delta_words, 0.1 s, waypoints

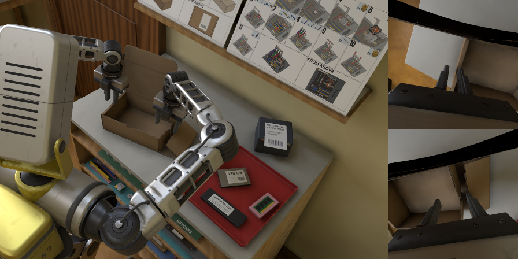R -34 861 837, -14 99 7, 89 16 -42, 61. L -237 840 934, -12 99 6, 89 13 -43, 21. Base. Camera 929, 5 72 69, 100 -7 0

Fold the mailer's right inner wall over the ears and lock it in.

R left 7 down 33 away 5 tipnear 3 tipright 6 close 7 L down 13 away 1 tipaway 0 open 1 B500500500
